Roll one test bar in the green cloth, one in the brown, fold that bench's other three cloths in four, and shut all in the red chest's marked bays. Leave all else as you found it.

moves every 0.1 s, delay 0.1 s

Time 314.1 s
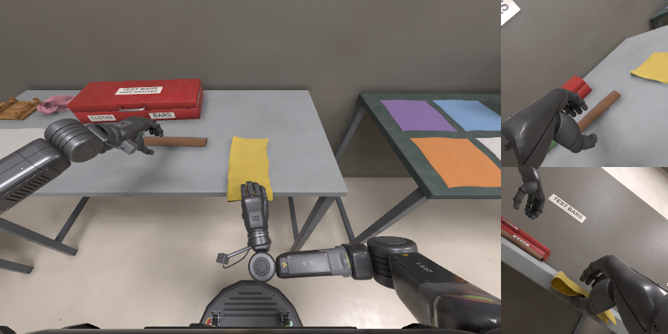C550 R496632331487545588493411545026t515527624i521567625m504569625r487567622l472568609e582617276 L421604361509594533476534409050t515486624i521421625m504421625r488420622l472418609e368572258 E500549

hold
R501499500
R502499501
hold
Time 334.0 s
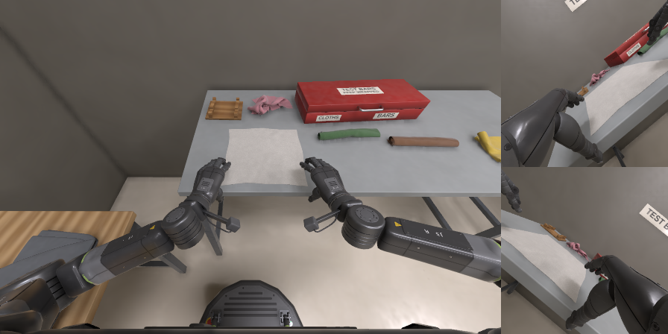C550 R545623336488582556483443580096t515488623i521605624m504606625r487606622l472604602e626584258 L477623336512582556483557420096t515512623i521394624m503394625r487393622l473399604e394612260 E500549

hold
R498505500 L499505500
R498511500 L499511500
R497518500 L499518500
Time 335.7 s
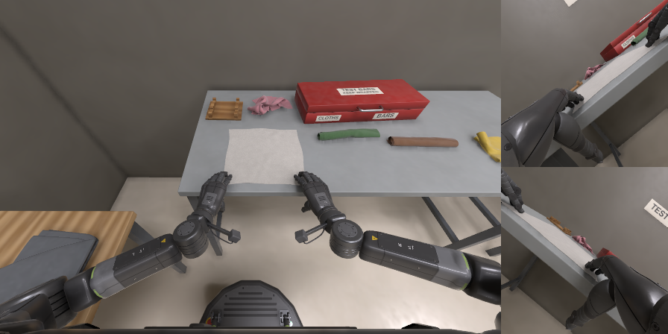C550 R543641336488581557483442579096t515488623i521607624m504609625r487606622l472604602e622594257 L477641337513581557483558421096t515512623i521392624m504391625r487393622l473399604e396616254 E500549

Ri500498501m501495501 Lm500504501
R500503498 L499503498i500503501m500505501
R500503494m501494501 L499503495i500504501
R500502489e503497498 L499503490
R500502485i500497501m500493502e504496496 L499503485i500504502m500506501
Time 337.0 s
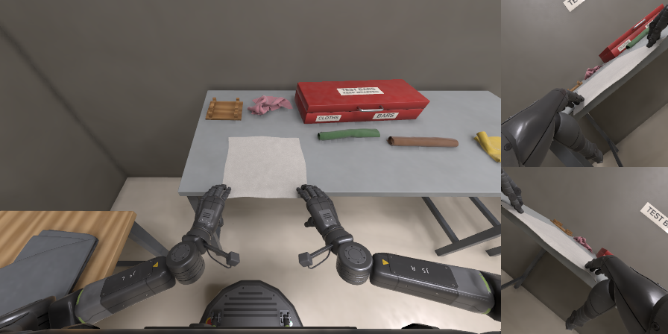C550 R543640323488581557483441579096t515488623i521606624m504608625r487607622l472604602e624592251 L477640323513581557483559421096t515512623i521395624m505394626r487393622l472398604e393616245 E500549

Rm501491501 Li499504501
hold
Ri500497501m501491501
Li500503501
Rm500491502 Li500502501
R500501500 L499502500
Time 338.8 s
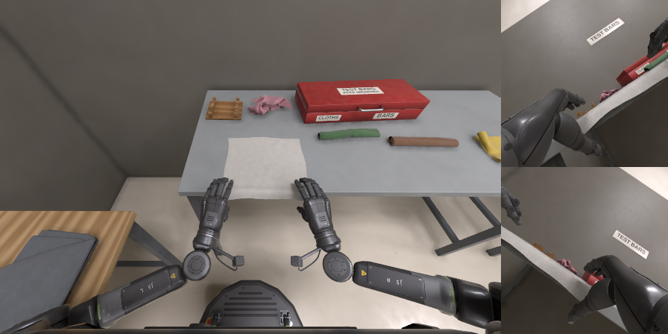C550 R540636331482549585490413548088t515497625i521598626m504600625r487600622l472598606e618602250 L480636331518549585490587452088t515504625i521402627m504401625r487401621l472399604e400621242 E500549

R500500507506500501500t500500499i500497500r500497500 L499500508507500499500t500497500i500506499m500505500r500506500l501504502
R500499507505500501500t500500498i500494499m500491500r500493500l500493503 L499499508505500499500t500492500m500509500r500506500l500506503
R500498507504500501500t500500498i500499499m500495500r500496500l500496502 L499498507504500499500t500496500i500505499m500505500r500506500
R501498505t500507499i500494500m500491500r500492500l500496502 L499498504t500493500i500503500m500505500r500506500l500508502
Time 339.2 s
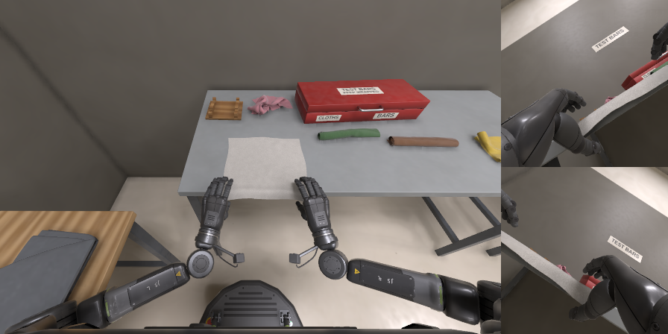C550 R540635333481542589491409541076t515502625i521591626m504593625r487594622l472593608e616604251 L480635333519542589491591459075t515498625i521409626m504408625r488408621l472406607e401621244 E500549

R501497502501500500500t500503500m500495500r500496500l500495501 L499498501t500497500i500504500m500505500r500506500l500504501
R501496499t500503500i500496500m500495500r500492500 L499497499t500493500i500504500m500510500r500506500l500507501
R500496498t500503500i500497500m500495500r500496500l500494500 L499496498t500492500m500505500r500505500l500505500
R500496497t500509500i500492500m500495500r500492500l500495500 L499496498t500490500i500508500m500505500r500505500l500505500
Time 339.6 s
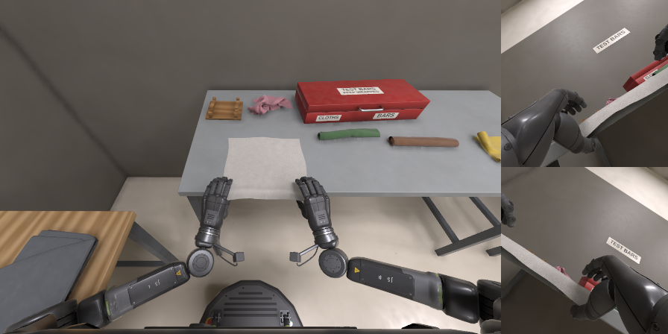C550 R540634334481541589491409540064t515507625i521586626m504586625r488586622l472587609e616604251 L480634334519541589491591460062t515492625i521414626m504416625r488416621l472414609e401621244 E500549

R500497497t500508500i500496500m500495500r500495500l500495500e502497502 L499497497t500498500i500504500m500505500r500505500l500505500
R500497497t500510500i500493500m500495500r500495500l500495500 L499497497t500497500i500508500m500505500r500505500l500505500
R499497498499500500500t500503500m500495500r500495500l500495500 L499497498499500500500t500497500i500505500m500505500r500505500l500505500
R500497498498500499500t500503500i500495500m500491500r500495500l500495500 L499497498498500500500t500491500i500505500m500505500r500505500l500505500
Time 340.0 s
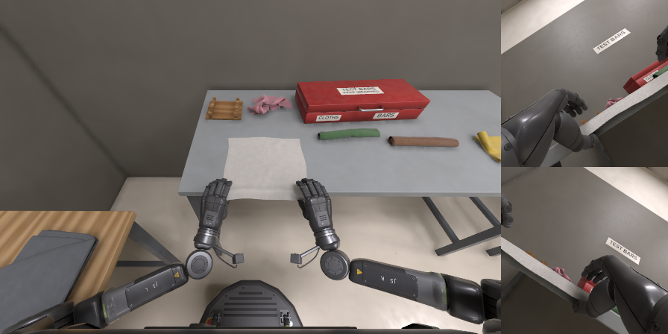C550 R540633332481541589491409540047t515517625i521579626m504579625r488579622l472580609e617603251 L480633332519541589491591460049t515486625i521422626m504422625r488422621l472421609e400621243 E500549

R500497498497500499500t500504500i500494500m500495500r500495500l500495500 L499497497497500500500t500496500i500506500m500505500r500505500l500505500
R500497498497500499500t500509500i500494500m500495500r500494500l500495500 L499497498497500501500t500493500i500506500m500505500r500504500l500505500
R500497499498500500500t500505500i500494500m500495500r500494500l500495500 L500498499498500501500i500506500m500505500r500504500l500505500
R500498500499500500500t500505500i500494500r500494500l500495500 L500499500t500495500i500505500m500505500r500504500l500504500
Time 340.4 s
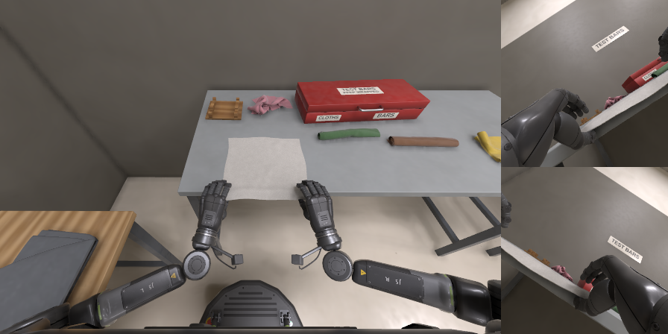C550 R541632331481545588490410544034t515523625i521571626m504572625r488572622l472573609e618601250 L480632331519545588490590456035t515478625i521429626m504428625r488428621l472427609e399620242 E500549

R499499500499500500500t500503499i500497499m500499500r500495500l500495500 L500499500t500494498i500504499m500502499r500506500l500506500
Rt501512497i500493498m500498499r500494500l500494500 Lt501484496i500509498m500504499r500508500l500506500
Rt500501500i500499500m499498500r500499500l500499500 Lt500496499i500502500m500501500r500503500l501502500
Rt500503500i500498500r500497500l500497500 Lt500492498i500504499m500503499r500504500l501502500
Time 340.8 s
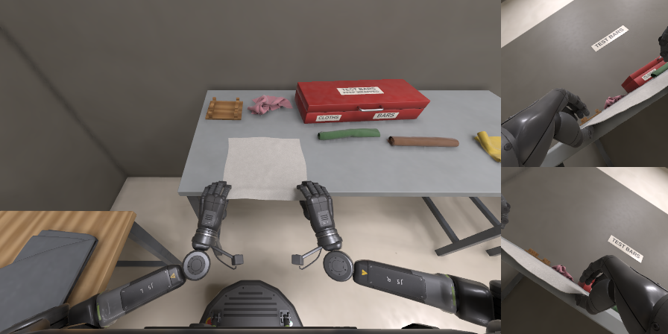C550 R540631331481545587490411544020t516531623i521564624m504568625r488565622l472567609e619601250 L480631331519545587490589456017t516467623i521437624m504433625r488436621l472434609e399620242 E500549

Rt500508498i500495499m500497499r500497500l500497500 Lt499507502i500496501m500500501r500497500l500497500
Rt499500500i500498500m500496500r500499500l500499500 L499500501499500500500t499506502i500498501m500500501r500501500l500501500
R500499501t500501500m500499500r500497500l501498500 L499499501t500501500i500501500m500500501r500503500l500503500
R500499501499500500500t499496502m500500501 L499498500499500500500t500499501i500502500m500502500r500502500l500502500
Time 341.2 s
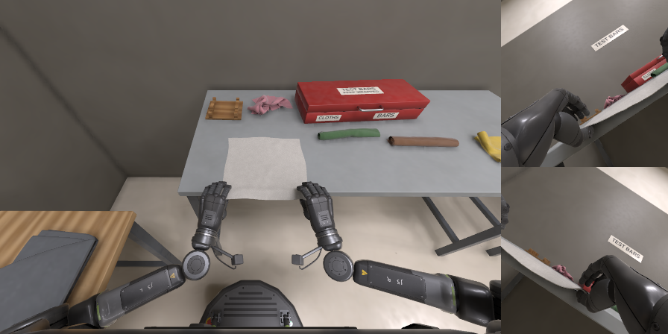C550 R540631331481545587490411544015t515534623i521562625m504564625r488563622l472565609e619601250 L480632331519546587490589455022t515471624i521435625m504433626r488436621l472434609e399620242 E500549

R500498500498500499500m500499500l500498500 L499498500499500500500t500496501i500504500m500506500r500502500l500502500
Rt500505498i500497499m500497499r500497499l500497500 L500499501499500500500t500501500i501500500m500501499r500503500l500503500
Rt500502500i500499500m500498500r500500499l499500500 L500500501t501491498i500505499m500504499r500505500l500505500
Rt500503499r500499500l500499500 Lt500499500i500501500m500502500r500500501l501500500
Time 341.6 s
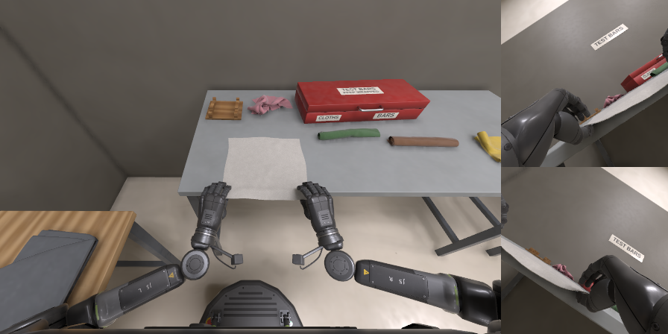C550 R541631331482547586490412546012t515535623i521561625m504563625r488559621l472562609e619600250 L480631331519547586490588454014t515467624i521439625m504437625r488441621l472439609e398620242 E500549

Rt501508498i500498499m500499499l500499500 Lt500495499i500502500m500502500r500502500l500502500
Rt500502500i500497500m500496500r500498500l500498500 Lt499502501r500501500l500501500
R500499501i500498501 L499499501t500499500r500504500l500503500
Rt499497502i500499501m500497501 Lt501492498i500504499m500502500l500502500
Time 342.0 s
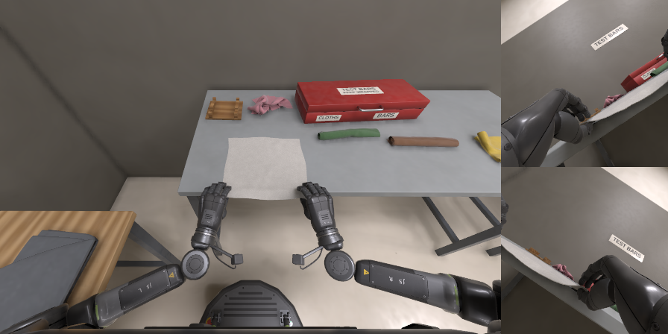C550 R541631331482547586490412546007t515538623i521559625m504560625r488558622l472560609e619600250 L480631331519547586490588454010t515465624i521441625m504439625r488442622l472440609e398620242 E500549

Rt500501500m501500500r500497500l501497500 Lt500499500i500502500m500503500r500499500l500499500
Rt501510497i500495498m500497499r500496500l501496500 Lt500495499i500502500m500501500r500501500l500501500
Rt500502500i500498500m500499500r500498500l500498500 Lt499504501i500499501m500501500r500498500l500499500
Rt501506498i500496499m500497499r500498500l500498500 Lt500498500i500501500m500501500r500503500l500503500
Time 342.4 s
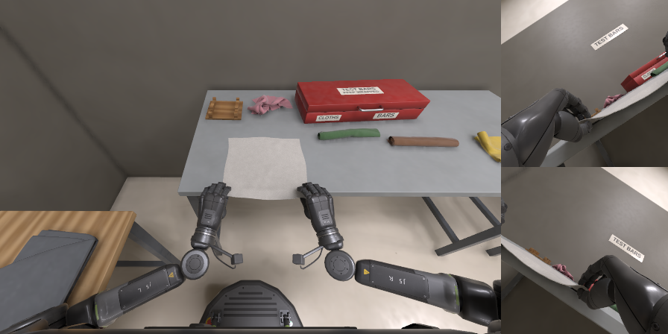C550 R541631331482547586490412546000t516541623i521557625m504557625r488555621l473557609e619600250 L479631331519547586490588454004t516460623i521443625m504441625r488444622l472442609e398620242 E500549

Rt501510496i500494498m500497499r500498500l500498500 Lt501492497i499504498m500503499l500503500
Rt502516494i499491497m500495498 Lt500498501i500504500m500504500r500506500l500505500
Rt502515494 Lt499500502m500504501r500506500l500505500
Rt502515494r500499500l500499500 Lt499499502m500503501r500506500l500506500
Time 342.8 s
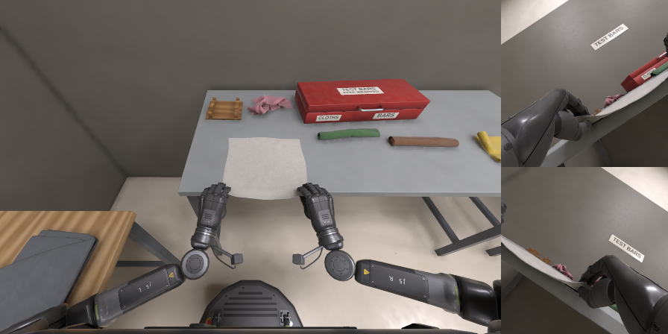C550 R541631331482547586490412546000t515543623i521556625m504555624r488553621l472555609e619600250 L479631331519547586490588454000t515459624i521445625m504445625r487448622l472446609e398620242 E500549

Rt502515493i500490496m500496498r500498500l500498500 Lt500495500i500505500m500505500
Rm500496499 Lt500493500i500506500m500506500
Li500507499m500506500
Lt501490497i499507498m500505498
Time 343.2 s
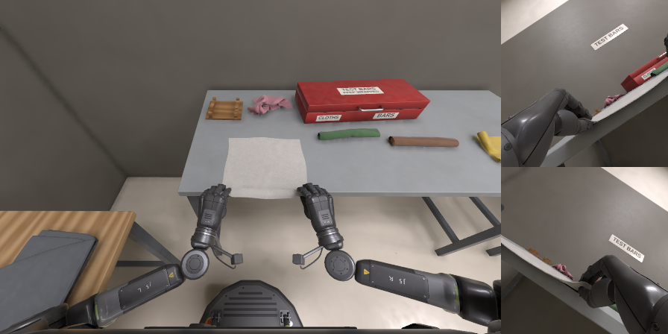C550 R541631331482547586490412546000t515543622i521556625m504554624r488551621l472553609e619600250 L479631331519547586490588454000t515460626i522447627m504448627r488453622l472451609e398620242 E500549

Ri499490496 Lt501480493i498512495m501507496
Lt502472489i498516493m501509495
Lt503470488i498516493
Lt503471489
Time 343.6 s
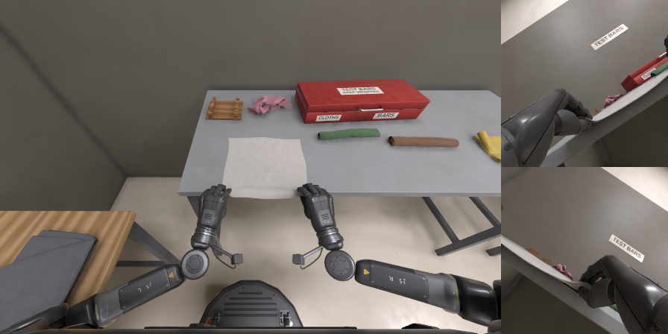C550 R541631331482547586490412546000t515543622i521556625m504554624r488551621l472553609e619600250 L480631331519547586490588454000t515459626i524448626m503450626r488453622l472451609e398620242 E500549

hold
hold
hold
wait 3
R500497502499500500500 L499497502499500500500
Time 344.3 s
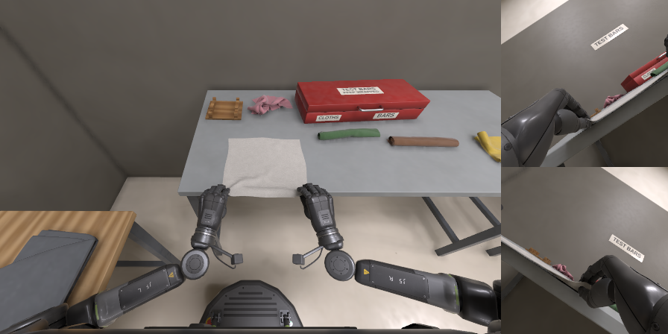C550 R541631331482547586490412546000t515543622i521556625m504554624r488551621l472553609e619600250 L480631331519547586490588454000t513457626i517448626m503450626r488453622l472451609e398620242 E500549

R500493504498500500500 L499493504497500501500
R500488508496500499500 L499488507496500501500
R500485510494500499500 L499485510495500501500
R500482511493500499500 L499483511493500502500
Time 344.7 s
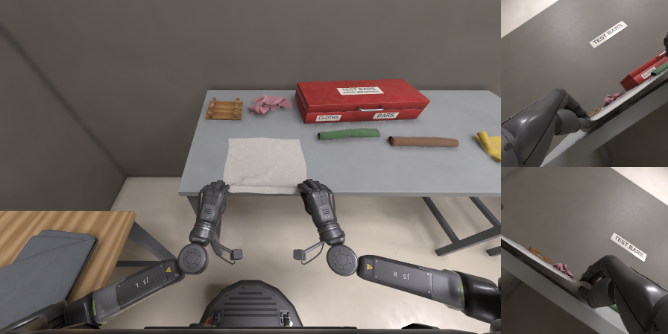C550 R541628333482551584489414550000t515543622i521556625m504554624r488551621l472553609e620598251 L479627333519551584490586450000t513457626i517447626m503450626r488453622l472451609e398620243 E500549

R500481512493500498500 L499481512493500502500
R500480515493500498500 L500481514493500502500e497493521
R500480516492500498500 L500480517492501502500
R500479519491499498500 L499479519491501502500
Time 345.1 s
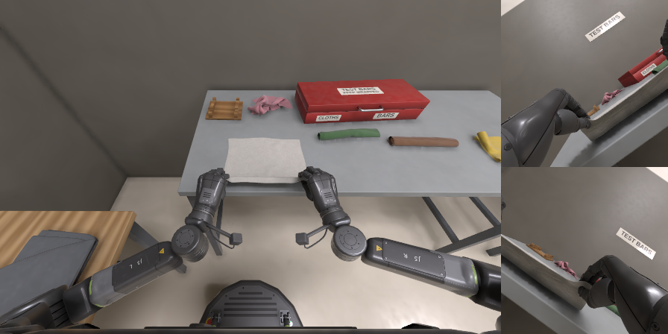C550 R541620338483560578487420559000t515543622i521556625m504554624r488551621l472553609e622594254 L479620338517560578487580442000t513457626i517447626m503450626r488453622l472451609e397618249 E500549

R499478521490499498500 L499478521490500502500
R499479523490500498500 L500480523489500502500
R500483523489500497500t502515494e499483523 L500483523489501502500
R500486523488499497500e499481524 L500485523488501503500
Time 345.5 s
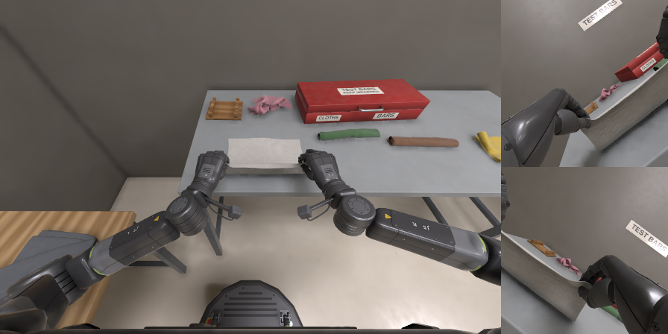C550 R541612347485572568484430570000t515543622i521556625m504554624r488551621l472553609e623588261 L480612347516572568484570430000t513457625i517447626m503449627r488453622l472451609e397613263 E500549

R499488522488499497500 L500487522488501503500
R499489523488500497500i499489496m501496498 L500489523488501503500
R500489524487500497500t502515493 L500490524487500503500
R500492524486499497500 L500492524487500503500e508478530
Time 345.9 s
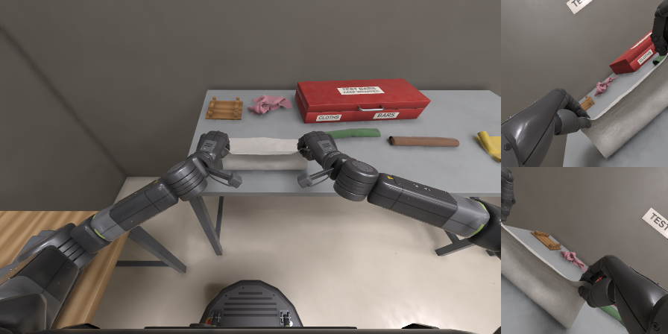C550 R541607357488583554481445581000t515544622i521557625m504554625r488551621l472553609e621581271 L480607357513583554480555419000t513457625i517447626m503449627r488453622l472451609e399605277 E500549

R499495525486499497500 L500495525487501503500
R499500528486499497500 L499500528485501504500
R499505531485499496500 L499505531484501504500
R499510533484499496500 L500510533484501504500
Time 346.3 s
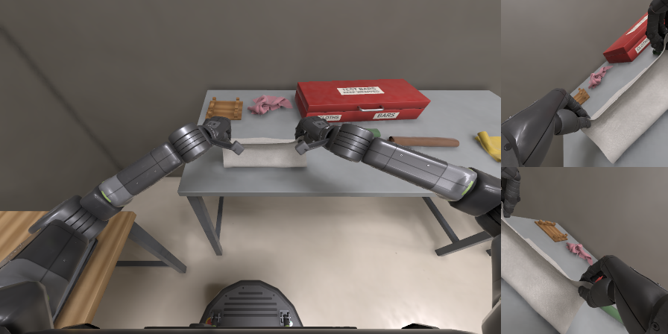C550 R541607368492593535477465591000t515544622i521557625m504554625r488551621l472553609e617574282 L480607368508594534477535409000t513457625i517446626m503449627r488453622l472451609e404597289 E500549

R499513531484499496500e476489528 L500514532485501504500
R500512524488500497500e479490523 L500512525488501503500
R500508517492500498500 L500508517492501502500
R500503507496500499500 L499504507496500501500
